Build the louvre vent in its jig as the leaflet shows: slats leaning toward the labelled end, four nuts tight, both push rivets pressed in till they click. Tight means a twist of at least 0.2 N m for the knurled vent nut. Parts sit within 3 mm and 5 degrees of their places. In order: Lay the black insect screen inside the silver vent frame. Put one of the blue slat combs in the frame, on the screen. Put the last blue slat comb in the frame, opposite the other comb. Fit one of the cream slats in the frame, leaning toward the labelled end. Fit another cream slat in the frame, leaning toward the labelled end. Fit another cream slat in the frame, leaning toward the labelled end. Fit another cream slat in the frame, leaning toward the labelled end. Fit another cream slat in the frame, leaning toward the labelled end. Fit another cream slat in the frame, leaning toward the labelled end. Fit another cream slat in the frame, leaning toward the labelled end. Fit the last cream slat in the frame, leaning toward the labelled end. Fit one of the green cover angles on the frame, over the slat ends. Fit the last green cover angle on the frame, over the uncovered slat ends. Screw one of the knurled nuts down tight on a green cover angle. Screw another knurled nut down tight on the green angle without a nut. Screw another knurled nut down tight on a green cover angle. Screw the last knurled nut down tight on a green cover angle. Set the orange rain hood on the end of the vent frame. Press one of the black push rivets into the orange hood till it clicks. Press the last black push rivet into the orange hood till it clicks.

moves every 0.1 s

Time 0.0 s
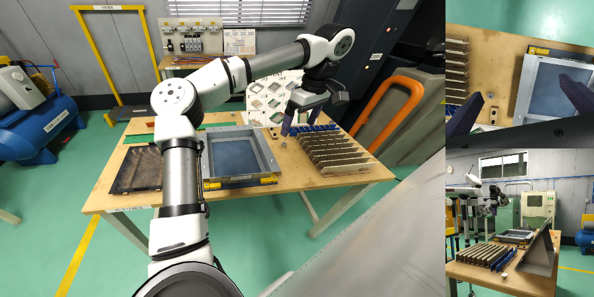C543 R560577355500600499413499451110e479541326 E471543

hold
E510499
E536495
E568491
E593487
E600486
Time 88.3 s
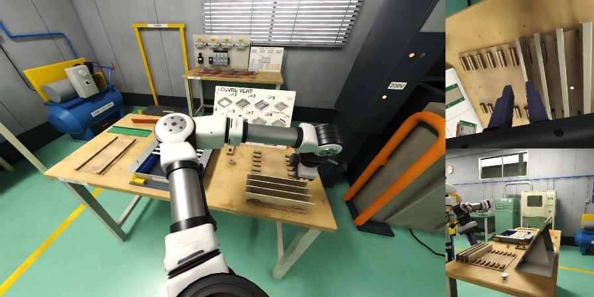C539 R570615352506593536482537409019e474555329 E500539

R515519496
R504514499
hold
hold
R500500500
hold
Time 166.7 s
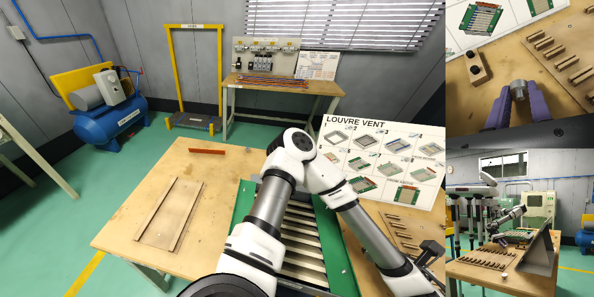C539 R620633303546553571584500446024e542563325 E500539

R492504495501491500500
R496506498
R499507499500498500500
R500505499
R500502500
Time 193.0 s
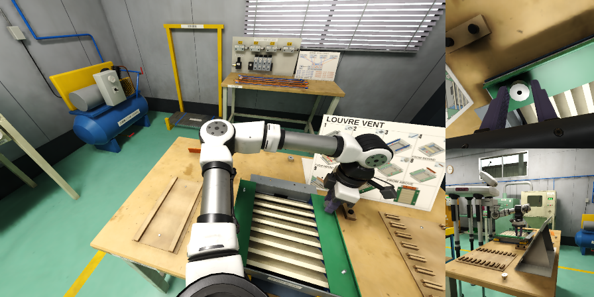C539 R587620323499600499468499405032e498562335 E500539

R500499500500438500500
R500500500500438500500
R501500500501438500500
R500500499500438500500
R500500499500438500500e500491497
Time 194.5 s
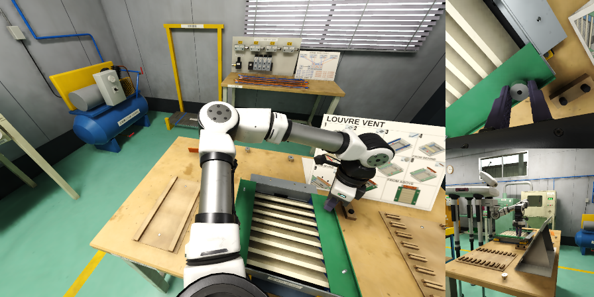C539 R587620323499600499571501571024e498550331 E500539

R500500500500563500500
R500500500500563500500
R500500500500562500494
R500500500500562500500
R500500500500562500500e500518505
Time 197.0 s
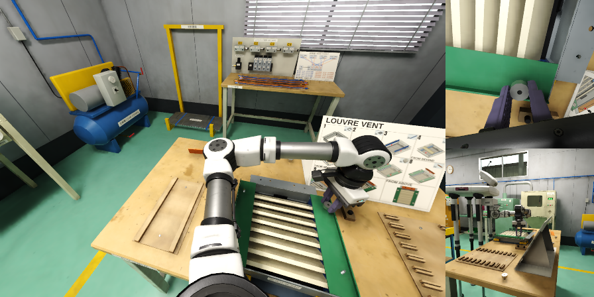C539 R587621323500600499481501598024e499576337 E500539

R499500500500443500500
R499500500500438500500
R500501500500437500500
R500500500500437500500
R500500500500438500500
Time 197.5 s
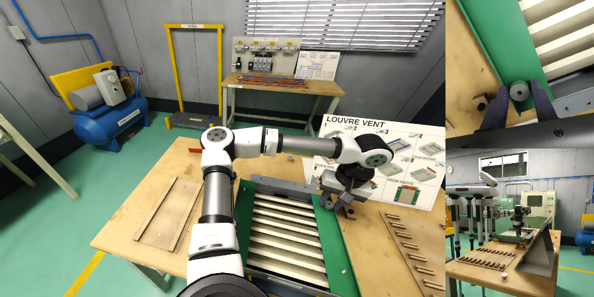C539 R587620323499600500409500541032e498568336 E500539

R499500500500438500500
R500500500500438500500
R500499500500438500500
R500499500500438500500
R500500500500438499500e498495499
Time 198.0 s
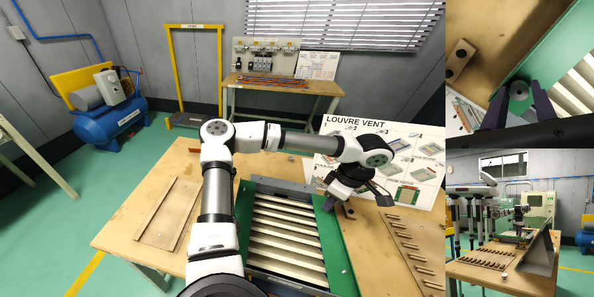C539 R586620323499600500423499437032e498561335 E500539

R501500500500437499500
R501500499500437500500e500495499
R500500500500438500500
R500500500500438500500
R500500500500438500500
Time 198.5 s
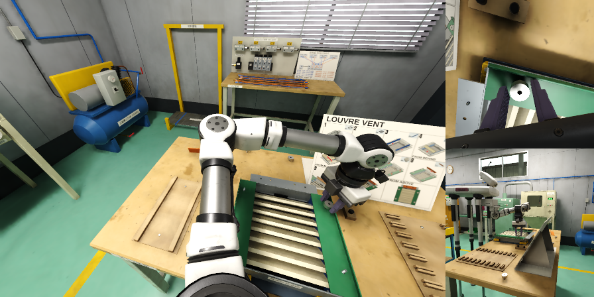C539 R587620323499600500534500406032e498558334 E500539

R501500500500438500500
R500500500500438500500
R500500500500438499500e499491497
R500500500500438499500e499500500
R500500500500438500500e499506502
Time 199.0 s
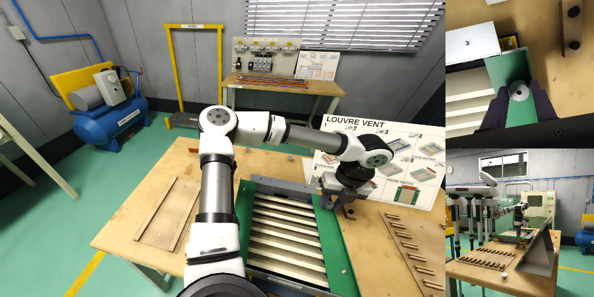C539 R587620323500600499597500478032e498552332 E500539

R500500500500438500500
R500500500500437500500e500500500
R500499500500437500500e500500500
R500500500500442500487
R500500500500462500500
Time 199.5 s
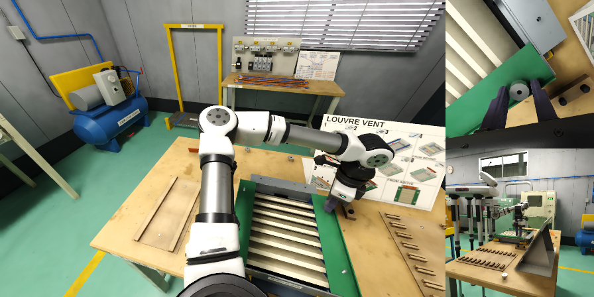C539 R587620323500600500563500578032e498551332 E500539

R500500500500484500500
hold
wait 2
R500500500500500500494
hold
hold
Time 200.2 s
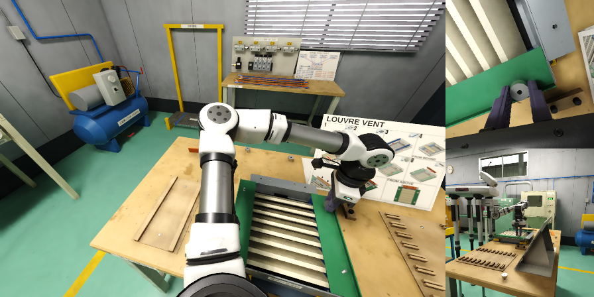C539 R587620323499600500543500590024e498550331 E500539

R500500500500525500500
R500501500500550500500e499517506
R500500500500562500500
R500500500500562500500
R500500500500562500500
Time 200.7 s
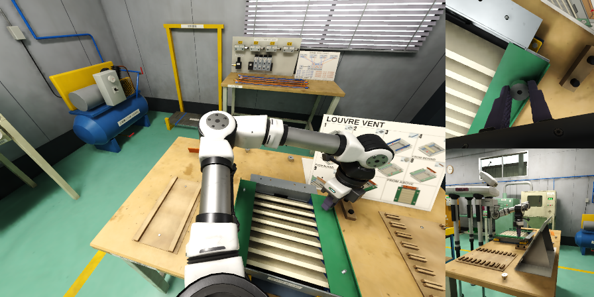C539 R587620323500600500594501534024e498557333 E500539

R500500500500562500500
R500500500500562500500
R500500500500562500500e501515503
R500500500500563500500
R500500500500563500500
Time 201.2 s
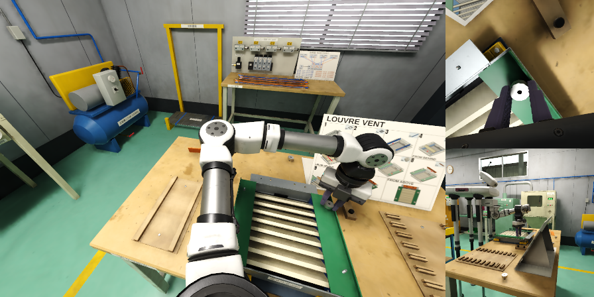C539 R587620323499600499572500430024e498563335 E500539

R500500500500562500500
R500500500500562500500
R500500500500562500500
R500500500500562500500e501512502
R500500500500563500500
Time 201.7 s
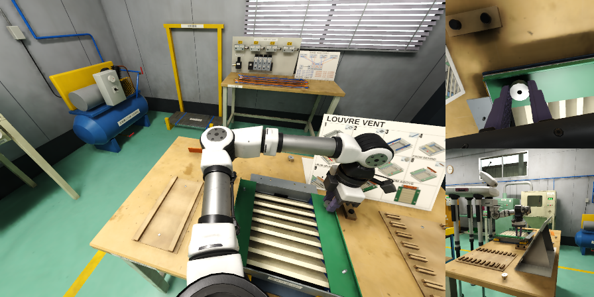C539 R587620323499600499469499405024e498569336 E500539

R500500500500563500500
R500500500500562500500
R500500500500562500500
R500500500500562500500
R500500500500562500500e501511501
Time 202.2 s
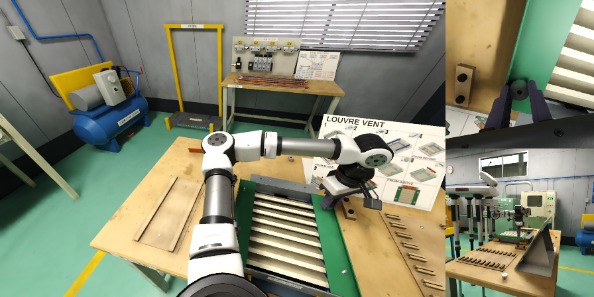C539 R587620323499600500401499486024e499573337 E500539

R500500500500563500500
R500500500500563500500e501502500
R500500500500562500500e499489499
R500500500500562500500
R500500500500562500500
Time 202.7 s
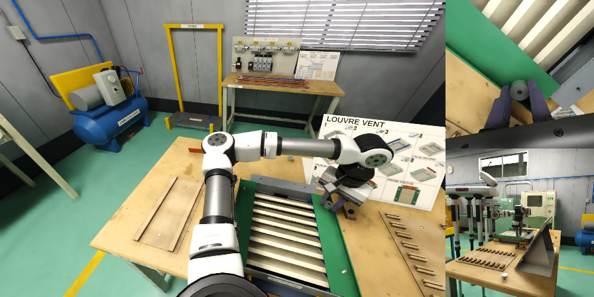C539 R587620323499600500444500583024e499573337 E500539

R500500500500554500510
R500500500500513500508
R499500500500468500500
R499500500500443500500
R500500500500438500500
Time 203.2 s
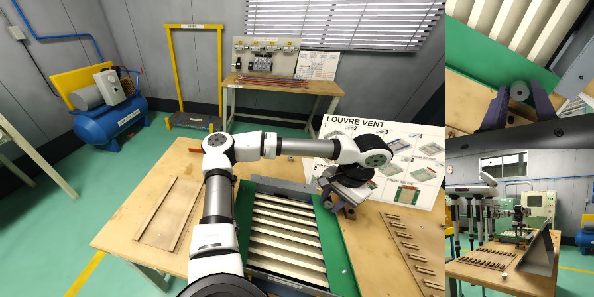C539 R587620323499600499453500589032e499573337 E500539

R500500500500438500500
R500500500500438500500
R500500500500437500500
R500500500500437500500
R500500500500438500500e499493499
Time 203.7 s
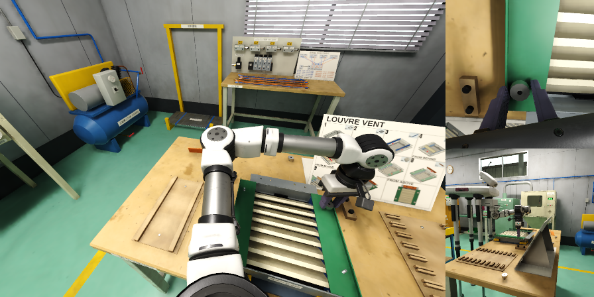C539 R587620323499600500401499486032e498567336 E500539

R500500500500438500500
R500500500500438499500
R500500500500438499500
R500500500500438500500
R501500499500438500500
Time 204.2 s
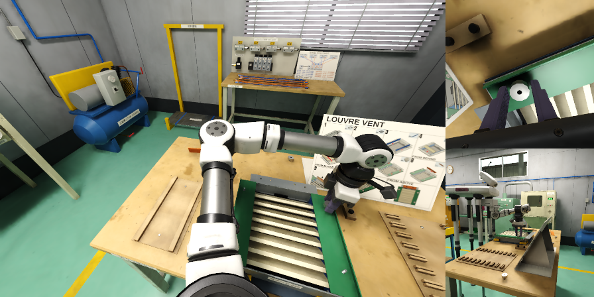C539 R587621323499600500469499405032e498562335 E500539

R500500500500438500500
R500500500500438499500
R500500500500437500500
R500500500500437500500
R500500500500438500500e500487496
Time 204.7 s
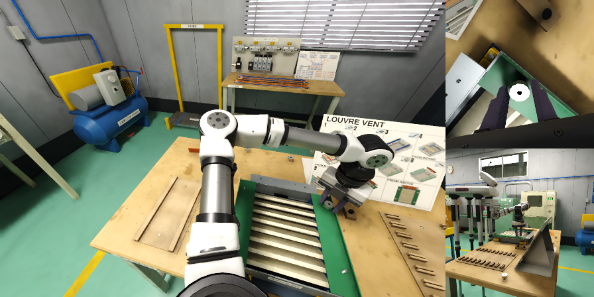C539 R587621323499600499572500430032e498554333 E500539

R500499500500438500500e501491497
R500500500500438500500e500500500
R500500500500438500500
R500500500500438500500e500503501
R500500500500438500500e500503501
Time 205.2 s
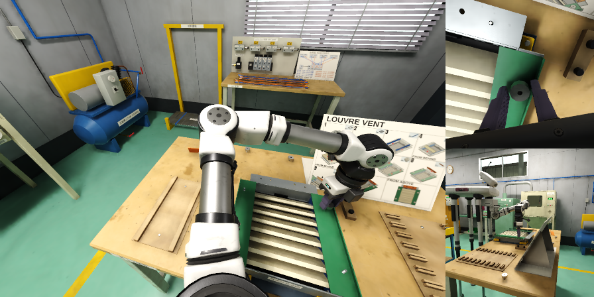C539 R587620323499600499594501533032e498552332 E500539

R500500500500438500500
R500500500500441500467e501488496
R500499500500462500500
R500500500500484500500
hold
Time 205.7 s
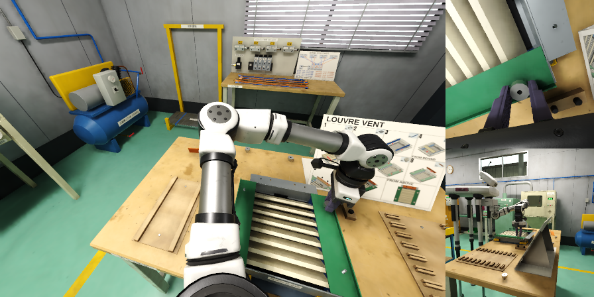C539 R587620323500600499543501590025e498550331 E500539

hold
hold
hold
R500500500500520500500
R500501500500540500500
R500500500500550500500
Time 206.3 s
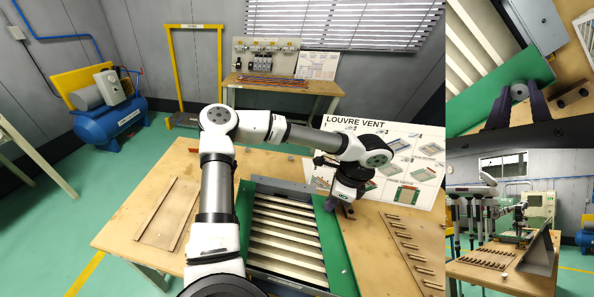C539 R587620323499600499565501576024e498551332 E500539

R500500500500551500500
R500500500500551500500
R500500500500550500500
R500500500500550500500e500515504
R500500500500550500500
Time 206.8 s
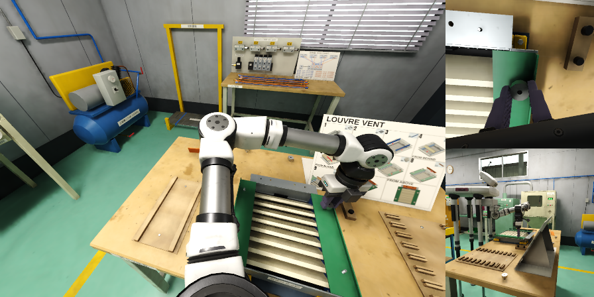C539 R587620323499600499600501496024e498558334 E500539

R500500500500551500500
R500500500500551500500
R500500500500550500500
R500500500500550500500
R500500500500550500500
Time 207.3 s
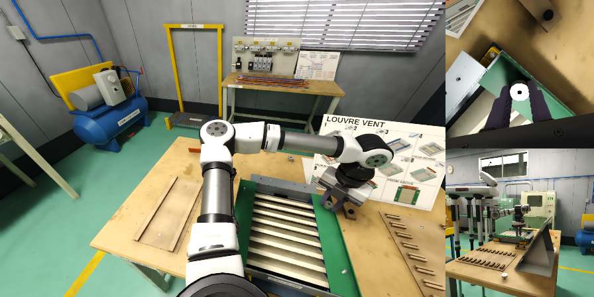C539 R587620323499600499566500425024e498563335 E500539

R500500500500551500500
R500500500500551500500
R500500500500550500500e501512502
R500500500500550500500
R500500500500551500500
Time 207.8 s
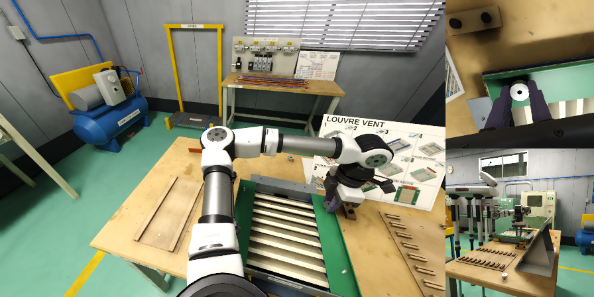C539 R587620323499600499482499402024e498569336 E500539

R500500500500551500500
R500500500500550500500
R500500500500550500500
R500500500500550500500
R500500500500551500500
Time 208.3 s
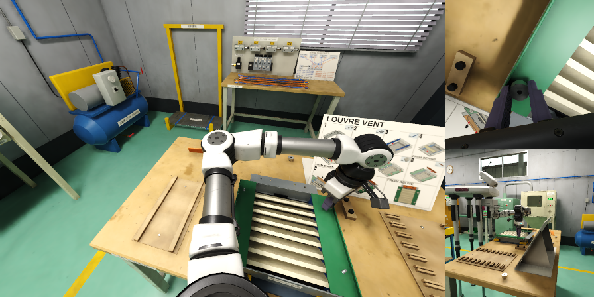C539 R587620323499600500411499454024e499572336 E500539

R500500500500551500500
R500500500500551500500e501511501
R500500500500490500500e499499500
hold
hold
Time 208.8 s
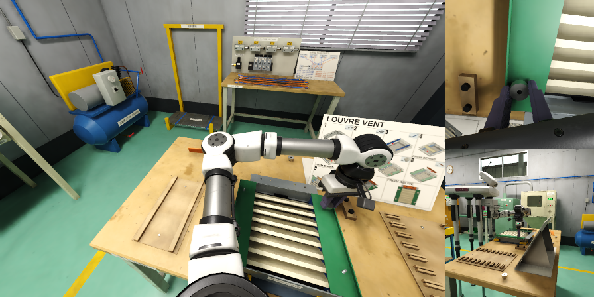C539 R587621323499600500401499489025e499573337 E500539

hold
hold
R500500499500500500516
hold
hold
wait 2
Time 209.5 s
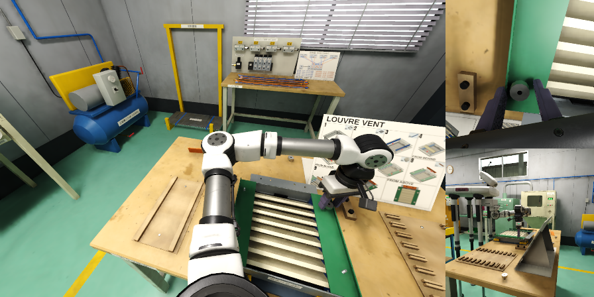C539 R587621323499600500401499488039e499573337 E500539

hold
R500500501
hold
hold
R500498500
R500486500
